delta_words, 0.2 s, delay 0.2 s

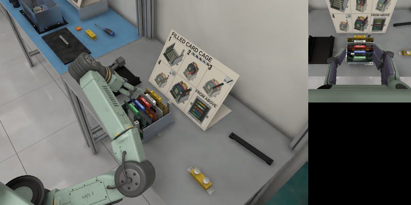R -94 717 694, 50 76 40, 62 1 -78, 74. Base. Camera 989, 0 76 65, 100 0 0

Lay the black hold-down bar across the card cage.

R down 1 tipaway 0 B505493500
